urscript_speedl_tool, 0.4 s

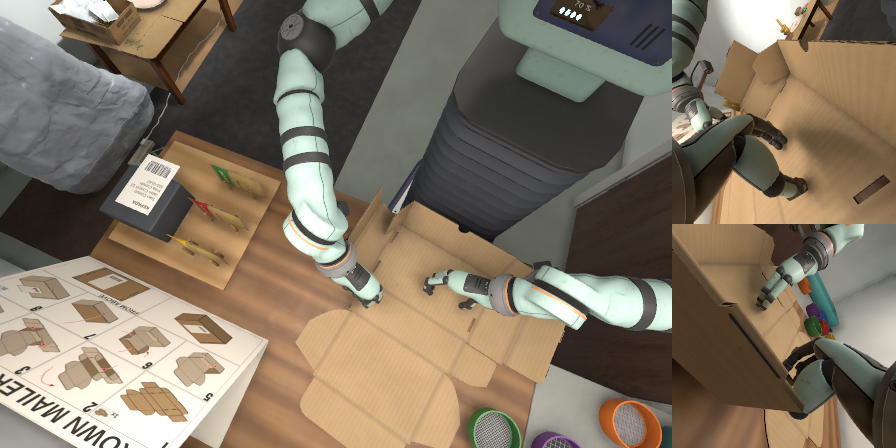R 28 615 81, -12 98 -17, 82 0 -58, 0, tips 14 33 89, 18 45 90, 5 37 56. L 203 647 84, -13 97 -19, 87 2 -49, 51, tips 10 -8 104, 16 -72 105, 4 -71 105. Base. Camera 662, -2 94 34, 100 2 0

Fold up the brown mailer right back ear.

speedl(in_tool([0.041, -0.002, -0.034, 0.02, -0.07, 0.02]), a=5) # right
rq_move(255) # right
set_thumb([0.003, 0.011, -0.006]) # right
set_index([0.005, -0.011, -0.008]) # right
set_middle([0.000, 0.000, 0.000]) # right
speedl(in_tool([-0.001, 0.000, 0.001, 0.00, 0.00, 0.00]), a=5) # left
rq_move(97) # left
set_thumb([0.000, 0.000, 0.000]) # left
set_index([0.000, 0.000, 0.000]) # left
set_middle([0.000, 0.000, 0.000]) # left
set_base([0.000, 0.000, 0.000])
